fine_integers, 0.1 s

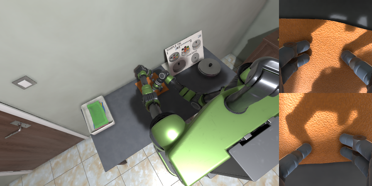R 529 -25 799, 0 -1 -100, 6 -100 1, 44, tips 0 -31 145, 12 30 146, -12 30 146. L 695 -17 800, 5 3 -100, 5 -100 -3, 49, tips 0 34 146, 12 -32 147, -12 -32 147. Base. Camera 19 320 1980, 44 -15 -89, -49 -87 -10
52926,-2478,79912,31305,912,28,4380,0,-3079,14524,1152,2985,14629,-1151,3036,14638,69485,-1711,79997,-31072,-816,-858,4874,0,3354,14578,1151,-3226,14686,-1152,-3234,14665,0,0,0

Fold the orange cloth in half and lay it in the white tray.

52918,-2472,79768,31309,905,12,3509,0,-2580,14524,1152,2584,14629,-1152,2535,14638,69440,-1679,79829,-31044,-812,-827,3864,0,2754,14578,1151,-2726,14686,-1152,-2734,14665,1,-5,-1
